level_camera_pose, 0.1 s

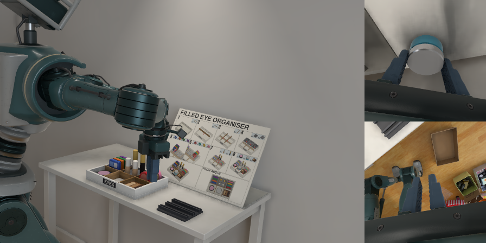R -60 445 1153, 0 100 0, 52 0 -86, 13. L -27 567 1738, 24 97 10, -37 0 93, 55. Base. Camera 604, 2 23 97, 100 -7 0
R485611538500600500552500414013 L493642685524597510463500593055 B500500500

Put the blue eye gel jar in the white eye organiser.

L493636685524597510463500593050
